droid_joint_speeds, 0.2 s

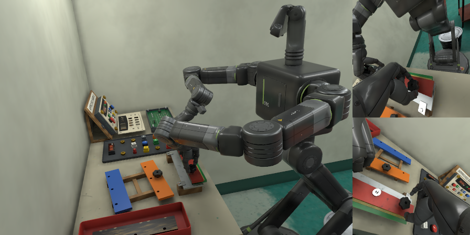R joints 86 42 -91 126 47 -91 93, 433 -128 104, 0 0 -100, 99 -15 0, 31, tips 11 15 124, 17 80 126, 7 43 67, -10 41 59, -22 40 53. L joints 88 25 -93 77 125 -83 -91, 438 59 87, 0 0 -100, 75 67 0, 16, tips 15 -26 124, 15 -68 125, 7 -45 61, -10 -44 55, -23 -42 50. Torso joints 314. Base. Camera 653 870 637, -19 -91 -38, -97 23 -7

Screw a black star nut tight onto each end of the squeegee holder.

[0.11, 0.64, 0.03, 0.19, 0.15, 0.29, -0.40, 0.64, 0.005, 0.004, 0.001, -0.002, -0.017, 0.001, 0.000, -0.001, 0.016, 0.001, -0.005, 0.020, -0.002, 0.002, 0.006, -0.01, -0.01, -0.01, -0.01, -0.01, 0.01, -0.01, 0.99, 0.003, -0.009, -0.005, 0.004, -0.001, 0.000, 0.000, 0.000, 0.000, -0.005, 0.004, 0.004, 0.000, 0.000, 0.000, 0.007, 0.000, 0.000, 0.00]
